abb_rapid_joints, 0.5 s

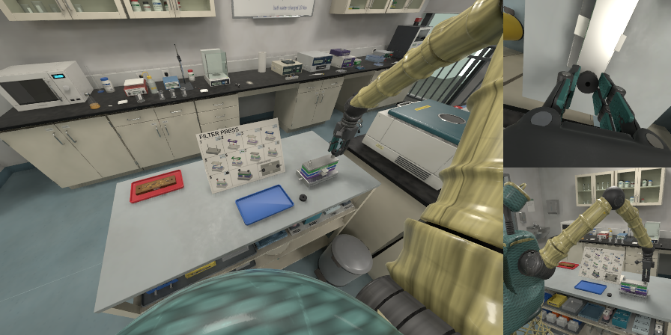R joints 145 32 -15 97 -24 -42 63, 685 -603 155, 1 0 -100, 97 24 1, 34. Torso joints 684. Base. Head -14 44. Camera 130 -21 686, 70 -17 -70, -24 -97 0
MoveAbsJ [145.3,32.2,-14.9,96.6,-24.3,-41.8,63.1], vmax, fine, tool0;
g_MoveTo 33.7;
Set_torso [684.0];
Set_base [0.0,0.0,0.0];
Set_head [-13.8,44.0];

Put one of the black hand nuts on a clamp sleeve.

MoveAbsJ [140.4,21.0,-24.4,96.5,1.2,-40.1,108.0], vmax, fine, tool0;
g_MoveTo 0.0;
Set_torso [685.0];
